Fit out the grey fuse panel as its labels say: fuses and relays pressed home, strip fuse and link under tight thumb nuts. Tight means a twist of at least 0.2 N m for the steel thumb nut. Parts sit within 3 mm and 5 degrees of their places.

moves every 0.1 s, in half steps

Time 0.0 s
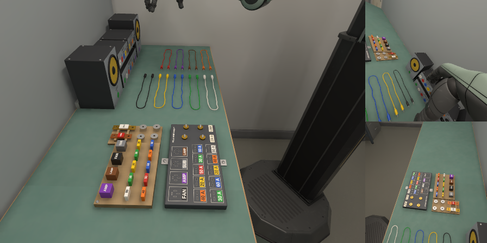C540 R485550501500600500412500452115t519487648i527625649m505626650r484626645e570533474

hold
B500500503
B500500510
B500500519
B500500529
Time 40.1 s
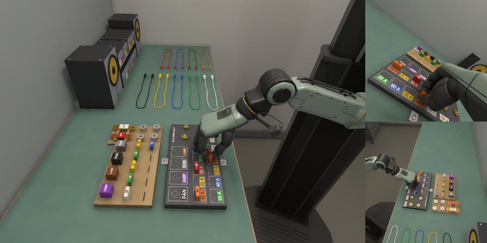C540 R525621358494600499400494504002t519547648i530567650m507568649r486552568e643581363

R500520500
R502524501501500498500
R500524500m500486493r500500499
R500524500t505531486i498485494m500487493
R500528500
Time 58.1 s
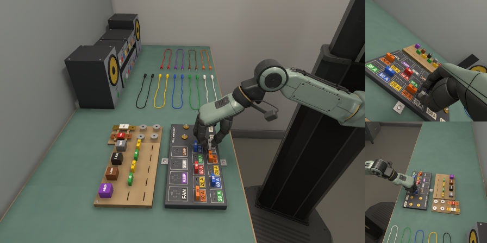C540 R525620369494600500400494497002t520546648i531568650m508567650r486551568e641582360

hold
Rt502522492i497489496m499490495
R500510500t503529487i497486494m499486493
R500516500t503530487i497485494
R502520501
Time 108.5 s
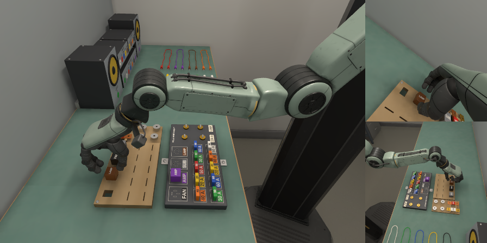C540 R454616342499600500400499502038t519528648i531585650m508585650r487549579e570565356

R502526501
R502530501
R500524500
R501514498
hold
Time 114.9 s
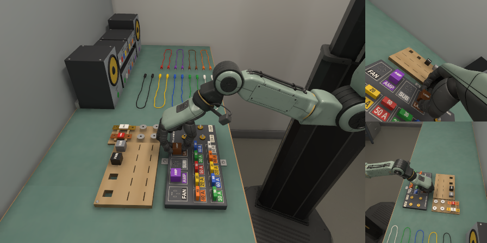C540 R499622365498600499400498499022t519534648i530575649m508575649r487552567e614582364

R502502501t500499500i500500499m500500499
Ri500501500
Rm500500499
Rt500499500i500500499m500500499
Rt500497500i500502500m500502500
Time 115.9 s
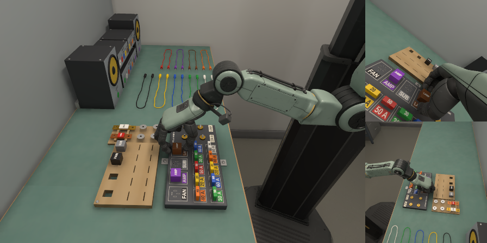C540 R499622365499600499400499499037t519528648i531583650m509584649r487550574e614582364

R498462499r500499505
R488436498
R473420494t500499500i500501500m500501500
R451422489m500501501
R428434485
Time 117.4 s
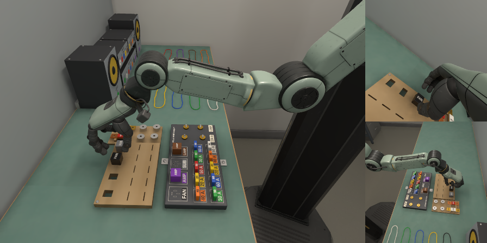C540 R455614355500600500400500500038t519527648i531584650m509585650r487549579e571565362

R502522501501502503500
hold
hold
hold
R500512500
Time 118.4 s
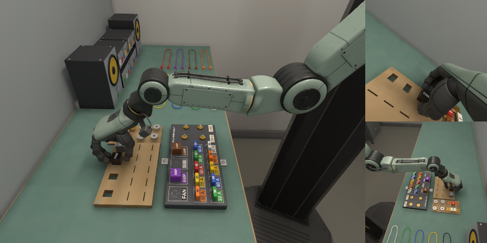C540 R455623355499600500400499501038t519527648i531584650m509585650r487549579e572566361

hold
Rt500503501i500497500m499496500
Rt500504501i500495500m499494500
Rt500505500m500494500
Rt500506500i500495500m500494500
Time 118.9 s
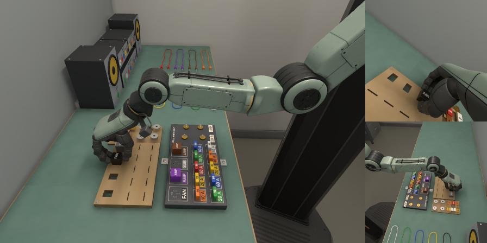C540 R455623355499600500400499501029t519532649i531580650m508579650r487549579e572566361

Rt500506500i500495500m500494500
Rt500505500i500495500m500494500
Rt500504499i500499500m500498499
Rt501511496i499496498m500495497r500500498
Rt502518495i499493498m500492496r500500496
Rt502518494i499492497
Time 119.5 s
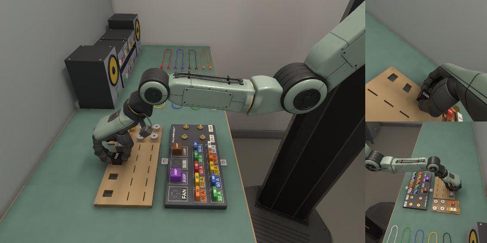C540 R455623355499600500400499501023t520535649i531577650m509576650r487549576e572566361

R500488500t501518495i499491497m499491496r500500497
R500470500r500500497
R515458490i499491498r500500497
R540452474r500501497
R565460458m500491497r500501497
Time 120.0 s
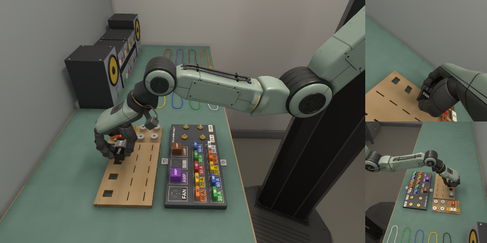C540 R460613352498600500400498501023t520535648i531577650m508576650r487550572e575568361

R582470448
R591484444r500501497
R592494442
R591502441
R591508441r500501499
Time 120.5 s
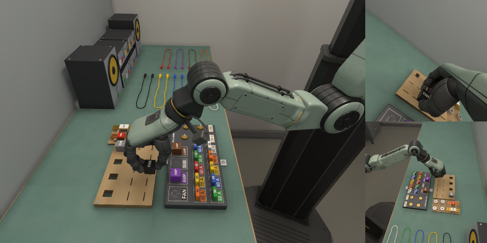C540 R485610337498600500400498501023t519535648i531577650m509576650r487551568e595577357

R585514447
R571520455499502497500
R551524467
R526528482
R508524493
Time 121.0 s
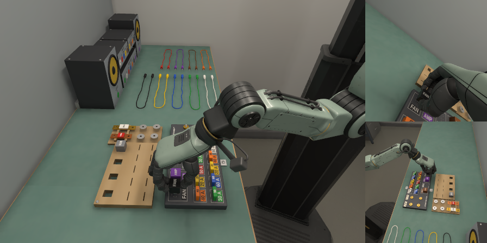C540 R499616328499600500400499502023t519535648i531577650m509576650r487552568e609581357

hold
hold
hold
R500504500500494500500
R500508500500492500500
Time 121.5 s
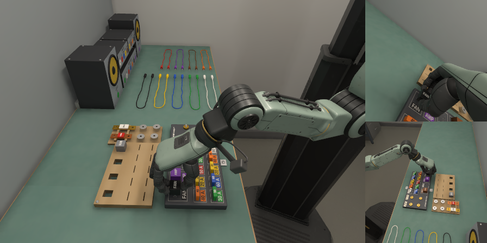C540 R499618328499600500400499499023t519535648i531577650m509576650r487552568e610581357

R499510502499494502500
R499510502
R500510500500500500500
R501510498
hold
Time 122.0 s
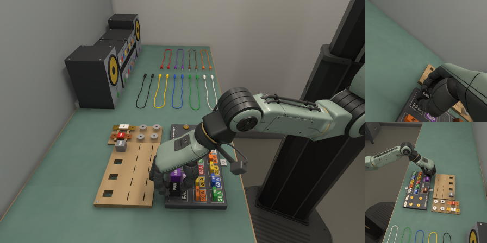C540 R499620328498600500400498498023t519535648i531577650m509576650r487552568e610581357

R500508500
hold
hold
R500512500t503521494i498489497m499489496
R500516500t504532489i498484495m499484493
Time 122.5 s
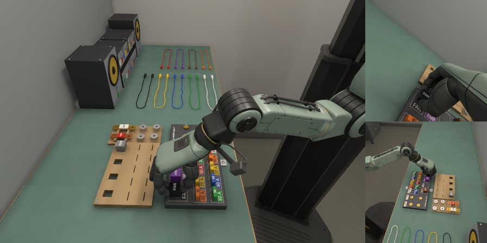C540 R499620328498600499400498498022t519535648i531577650m508576650r487552568e610581357

R502520501t504534487i498483494m499483492
R502524501
R500526500
R500530500
R500530500
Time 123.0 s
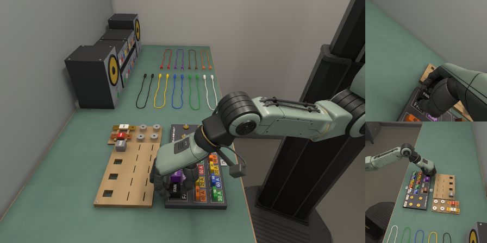C540 R499622328498600499400498498021t519535648i531575649m509575649r487552568e611581357

R503530499
hold
hold
R500516500
R502502501t503527492i498489497m499488496
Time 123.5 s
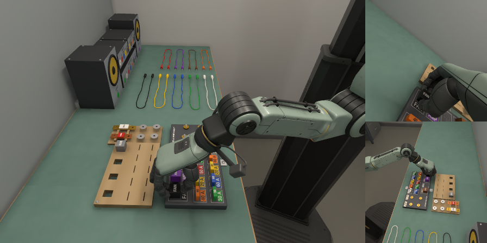C540 R499622328498600499400498498021t519535648i531575649m509575649r487552568e611581357

R502500501t501509498i499496499m499496499
Rt500499500i500500499m500500499
Ri500501500
Rt500499500m500500499
Rm500500499
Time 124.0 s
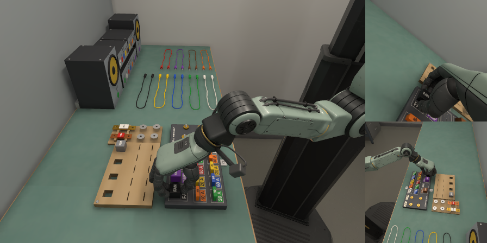C540 R499622328498600500400498498026t519532648i531578650m509578649r487552568e611581357

Rt500497500i500502500m500502500
Rt500495500i500505500m500506501r500499503
Ri500506500m499507501r500498507
Rt500498500m499504500r500497508
R498496499i500501500r500498507
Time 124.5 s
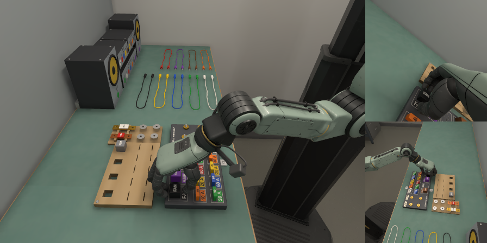C540 R499622328499600500400499498037t519528649i531584650m508584650r487549574e611581357

R498480499t500501500r500499505
R497460501
R490436510
R476420523t500499500i499501500m500501500r500500501
R460424539
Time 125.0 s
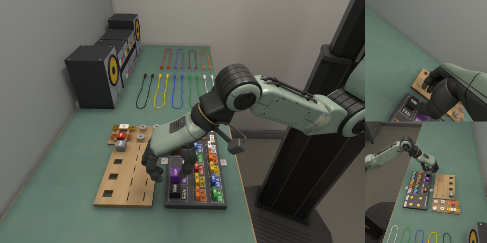C540 R495606331498600500400498498037t519528649i531584650m508584649r487548579e606580357

R443436553i500501500
R432454563501502498500
R427470569
R426484571
R426494571499502502500
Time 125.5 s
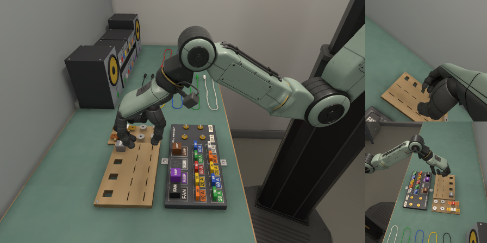C540 R476597349499600500400499499038t519528649i531584650m508585649r487548580e587574359

R426508571
R427522569
R431538565502502501500
R440552558
R457562540
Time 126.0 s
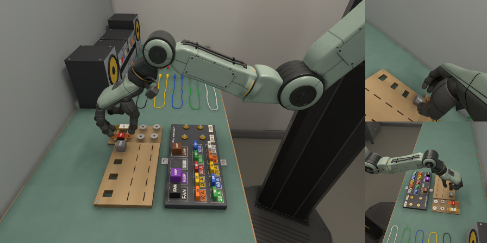C540 R457606367500600499400500500038t519528649i531584650m508585649r487548580e573567366

R475562525
R490552510
R499538502
R502522497
hold
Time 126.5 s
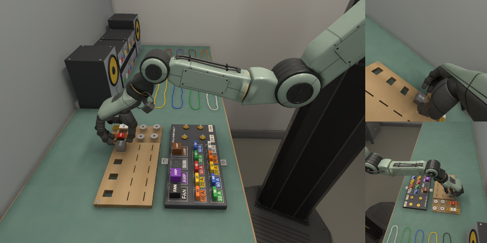C540 R455617369499600500400499500038t519528649i531584650m508585649r487548580e571566367

hold
hold
R500512500
R500524500
R500528500
R500524500
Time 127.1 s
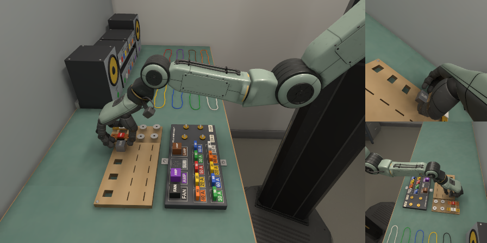C540 R455621369499600500400499500038t519528649i531584650m508585649r487548580e571566367

R502514501
hold
hold
Rt500502500i500499500
Rt500505500i500496500m500496500
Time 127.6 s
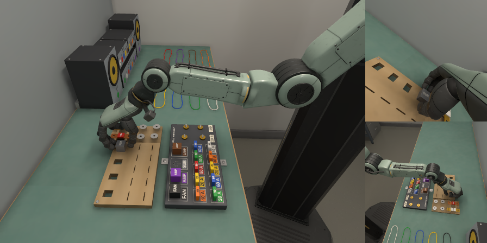C540 R455623369499600500400499500037t519528649i531584650m508585649r487548580e572566367

hold
Rt500504500i500496500
Rt500504500i500496500m500496500
Ri500496500
Rt500504500i500496500m500496500
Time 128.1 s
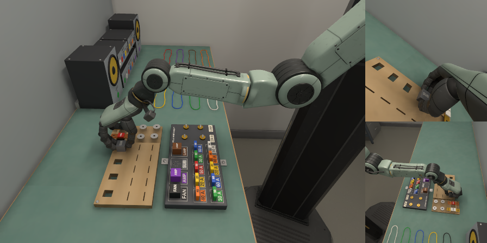C540 R455623369499600500400499500026t519534649i531578650m508579649r487548580e572566367

Rt500502499i499499500m500499500
Rt501509498i499497499m500497499r500500498
Rt502516496i499494498m500495498r500500496
R500498500t502517495i499492497m500493497
R500482500t501517495i499491497m499492497r500500496
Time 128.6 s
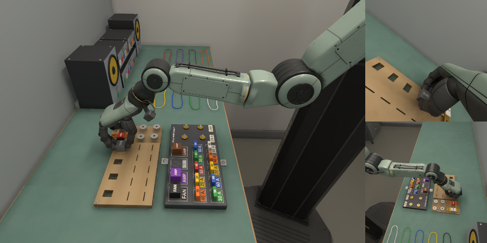C540 R455622369499600500400499500023t520536648i531578650m508578649r487548576e572566367

R504464497r500500497
R524456490r500500497
R549456482i499491498r500501497
R575466473500502500500
R589478468r500501497
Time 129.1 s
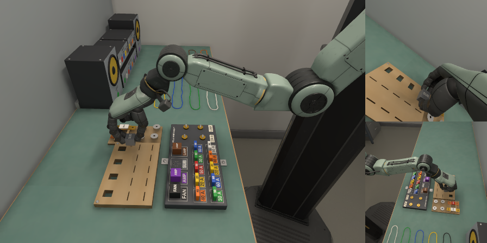C540 R467611365498600500400498501023t519536648i531578650m508578649r487549571e581571365

R596490464
R596498464r500501497
R595506466
R590510466
R578516471r500502499
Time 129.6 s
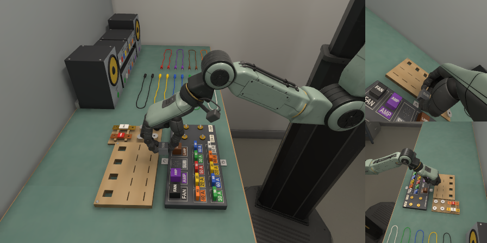C540 R492612355498600500400498501023t519536648i531578650m508578649r487550568e604580362

R564522476
R537528487
R515528494
R504518497
hold
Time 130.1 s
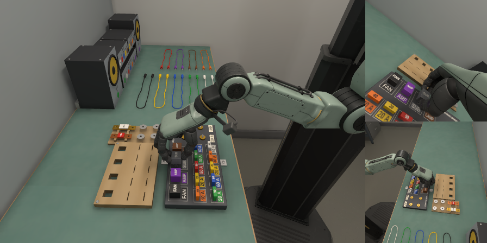C540 R499617353498600500400498501023t519536648i531578650m508578649r487552567e614582362

hold
hold
R499502502500502500500
R498506503
R499508502500502500500
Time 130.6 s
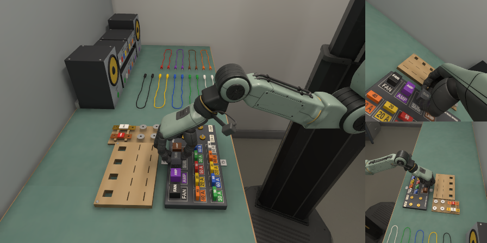C540 R499618353499600500400499502023t519536648i531578650m508578649r487552567e614582362

R500510500
R500510500
R502512501
R500512500
hold
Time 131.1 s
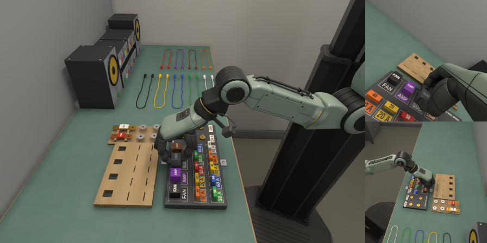C540 R499619353498600500400498502023t519536648i531577650m508578649r487552567e614582362

hold
R502514501t502520494i499489497m500490497r500499500
R500518500t503531489i498484495m500485494r500499501
R500522500t503532488i498483495
R500524500t503533488m499484494
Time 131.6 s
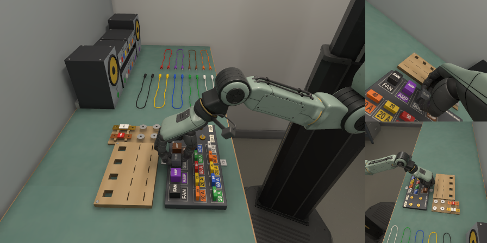C540 R499620353498600500400498502021t519536648i531576650m509577649r487551568e614582362

R502528501t504534487m499485494r500501499
R500532500
R500536500
R502538501
R502538501
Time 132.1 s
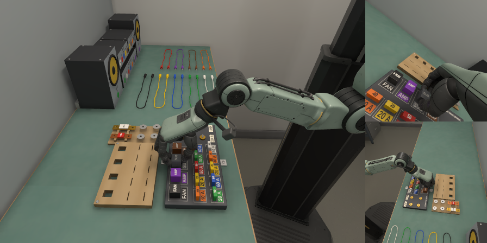C540 R499622353497600500400497502021t519536648i531576650m509577649r487552567e614582362

hold
hold
R500514500
R500500500t503526491i498488496m499489496
R500498500t501509498i499496499m500496499
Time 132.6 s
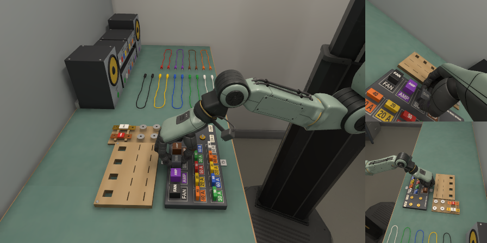C540 R499622353499600500400499502022t519535648i531576650m508577649r487552567e614582362

Rt500499500i500500499m500500499
Ri500501500m500501500
R502500501
Rt500500499i500501500m500500499
Rt500497500i500502500m500502500
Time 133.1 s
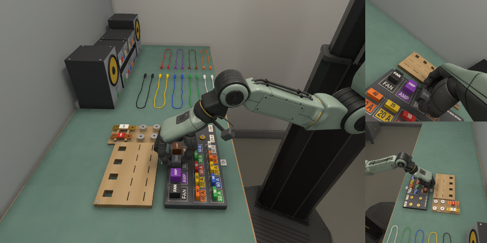C540 R499621353499600500400499502027t519533648i531578650m509579648r487552567e615582362

Rt500495500i500506500m500505500r500498504
Rm500506501r500497507
Ri499503500m500504501r500497508
R500498500m500500501r500499507
R500484500r500499505
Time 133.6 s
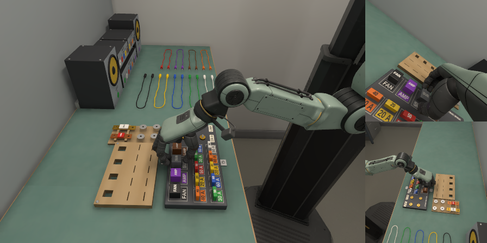C540 R499621353499600500400499502036t519528648i531584650m509584650r487549577e615582362

R500466500r500500504
R500456500
R500454500r500500501
R500470500
hold
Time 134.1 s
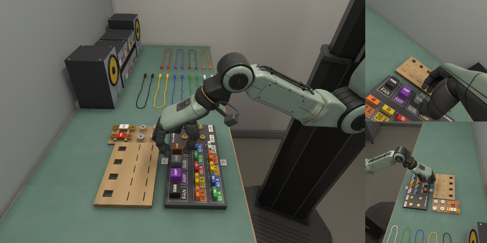C540 R499611353498600500400498502036t519528648i530584650m509583650r487548580e612581362

hold
hold
Rt500496502i499506502m499496497
Rt500484503i497520503m498480484
Rt500470501i493531501m498472464
Rt501466498i492532497m500475453
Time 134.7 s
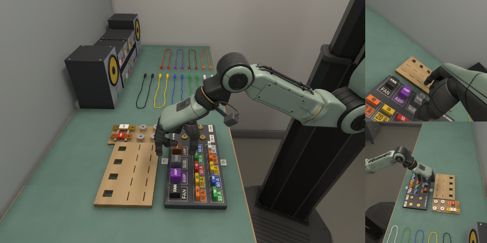C540 R499611353498600500400498502059t519506651i526610653m506558622r487548580e612581362

Rt501475496i493521495m501491463
Rm501500479
Rt500495499m501500490
Ri499504499
hold
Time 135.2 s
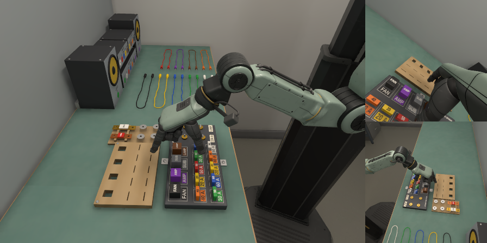C540 R499611353498600500400498502082t519487647i520623649m508552590r487548580e612581362

R497498501t500508501i499497500m500500499
R494490503t500511501i499491501
R486482508t500513501i500489501
R474478518500502500500t500511500i500490500
R462480527497510501500t500511500i500490500
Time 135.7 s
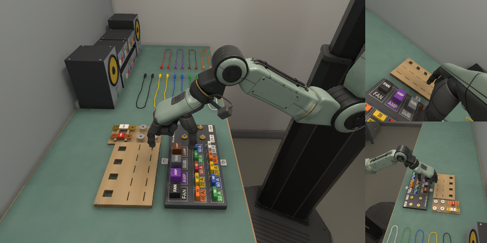C540 R495608356498600500400498504059t520503649i520610650m508552590r487548579e608581362

R453486531493526501500t500511500i500490500
R453490531493538501500t500511500i500489500
R458494529492542502500t500511500i500489500
R463496525492542502500t500510500i500489500
R466496524494542503500t500510500i500489500
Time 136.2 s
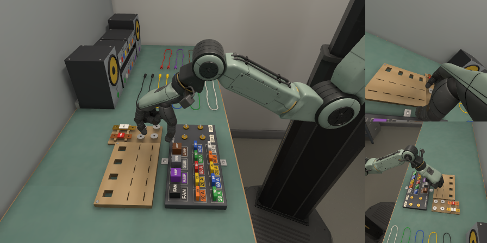C540 R483606364496600492408499539034t520519649i519593650m508552590r487548580e597578362

R467496523493542505500t500509500i500489500
R470498520493540505500t500509500i501489500
R472500521493540505500t500509500i500495500
R472500521494542506500t500503500i500495500
R471500518494542506500t500503500i500497500
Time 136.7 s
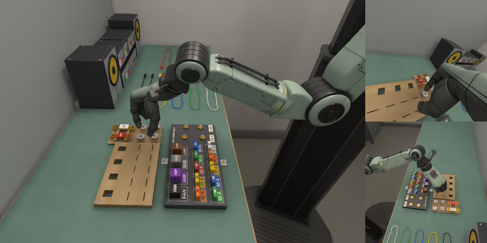C540 R475605369487598488430500572017t519531649i520581650m508552590r487548580e589575361

R471500518493542508500t501504499i501494499m500500499
R471502518495542509500t500500499i500499500m499500500
R473502519496542507500t500502500i500498500m500500501
R470502520496542507500t501512497i502488497m500500498r500500498
R468504521497540510500t500498500i500501500m501500500r500500501
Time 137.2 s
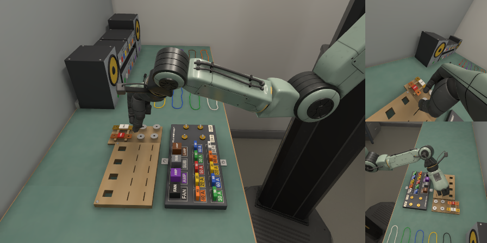C540 R466606375476597490464500593004t520539647i522572648m508552588r487548579e580571359

R468506521499540511500t499498501i499504501r500500501
R465508522500542509500t499494502m500500501
R461510524498540508500
R460514526499534506500
R463518525500526504500
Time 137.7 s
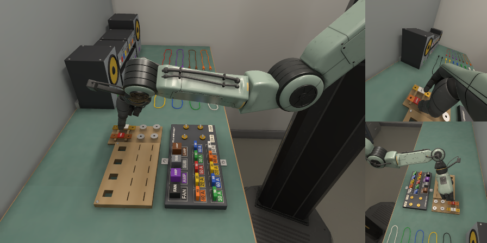C540 R456609381467594498496500600014t519533649i520579650m508552589r487548580e566562358

R474522518
R485530510501502503500
R495538504
R500540500
R500534500500500500500
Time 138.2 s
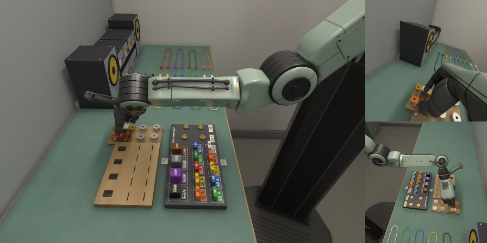C540 R452619384466594500502500600014t519533649i520579650m508552589r487548580e561558358

R500524500
hold
hold
R501500498
hold
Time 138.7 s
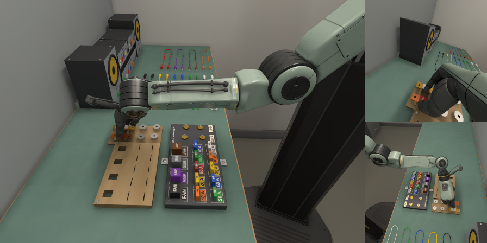C540 R452621384466594500502500600014t519533649i520579650m508552589r487548580e560557358

hold
R500508500
R500514500
R500516500
R500514500
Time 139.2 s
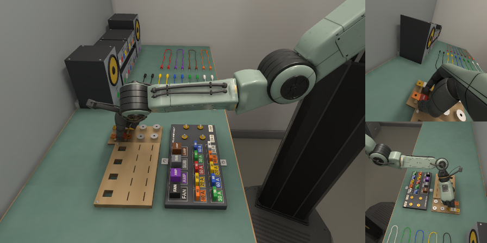C540 R452624384466594500502500600014t519533649i520579650m508552589r487548580e560557358

R499510502
R500506504
R502506505
R502506505
hold
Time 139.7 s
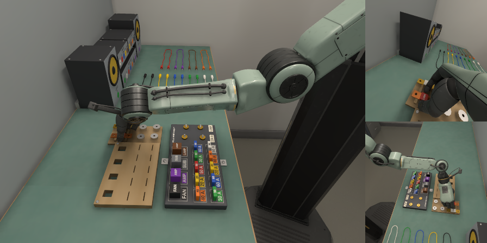C540 R452626385466594500501500600014t519533649i520579650m508552589r487548580e559556358

hold
R500500500t500503500i500498500
Rt500506500i501494500
Rt500506500
Rt500506500i501494500
Rt500502499i500497499
